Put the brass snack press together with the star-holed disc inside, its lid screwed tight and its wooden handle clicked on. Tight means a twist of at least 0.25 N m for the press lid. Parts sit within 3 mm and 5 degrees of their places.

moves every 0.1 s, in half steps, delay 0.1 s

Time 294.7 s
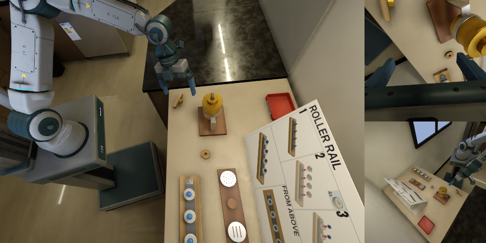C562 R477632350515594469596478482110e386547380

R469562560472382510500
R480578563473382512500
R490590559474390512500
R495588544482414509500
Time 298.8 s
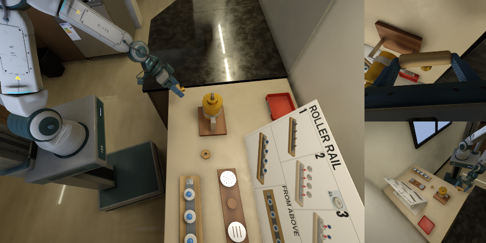C562 R477646365557581484467540585089e381537371

R540438477428404496500
R542440476425406493500
R544442473422408490500
R545446471417412490500
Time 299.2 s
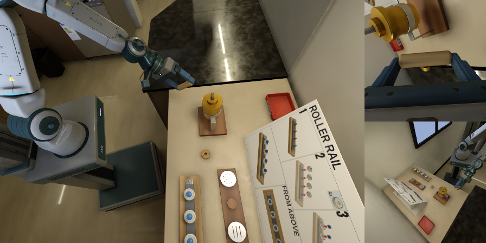C562 R485633361569572489431569520089e378534367

R548448469415416489500
R553448466412420487500
R556448462410422486500
R562450460409426484500
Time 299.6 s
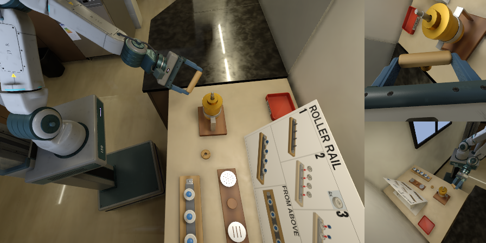C562 R495622354579561494448561440089e375544380

R568454454408432482500
R568466454422444484500
R558482460446462488500
R538494471472480493500
